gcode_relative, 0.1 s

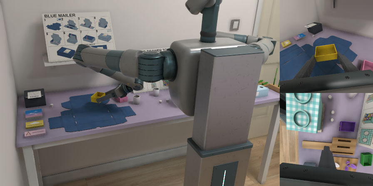R 569 -324 158, 0 0 -100, 100 -2 0, 0. L 600 346 69, 54 69 -49, 79 -62 1, 82. Base. Camera -929 627 762, 87 -30 -39, -32 -95 1

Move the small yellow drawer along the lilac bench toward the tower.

T2 G91 G1 X-11.3 Y-21.0 Z3.0 A0.1 B-0.1 C-2.4 S78.6
